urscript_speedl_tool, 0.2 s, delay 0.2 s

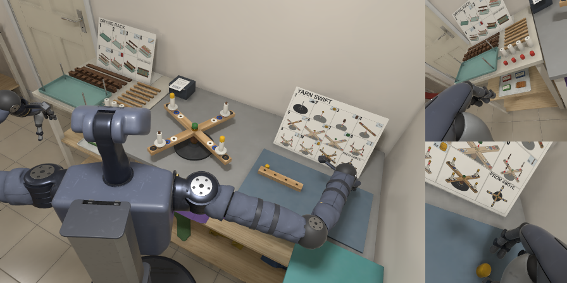R 593 954 734, 0 100 -1, 77 0 63, 37, tips 15 21 124, 24 73 125, 6 73 125, -10 40 66, -21 39 60. L -581 766 831, 0 100 0, -1 0 -100, 96, tips 15 12 123, 21 -106 124, 4 -106 125, -13 -107 122, -28 -104 102. Base. Camera 1009, 5 69 72, 100 -7 0

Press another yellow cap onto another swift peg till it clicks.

speedl(in_tool([-0.002, -0.001, 0.043, -0.03, 0.03, 0.00]), a=5) # right
rq_move(156) # right
set_thumb([0.000, 0.000, 0.000]) # right
set_index([0.000, 0.000, 0.000]) # right
set_middle([0.000, 0.000, 0.000]) # right
set_ring([0.000, 0.000, 0.000]) # right
set_little([0.000, 0.000, 0.000]) # right
speedl(in_tool([0.000, 0.000, 0.000, 0.00, 0.00, 0.00]), a=5) # left
rq_move(0) # left
set_thumb([0.000, 0.000, 0.000]) # left
set_index([0.000, 0.000, 0.000]) # left
set_middle([0.000, 0.000, 0.000]) # left
set_ring([0.000, 0.000, 0.000]) # left
set_little([0.000, 0.000, 0.000]) # left
set_base([0.000, 0.000, 0.00])
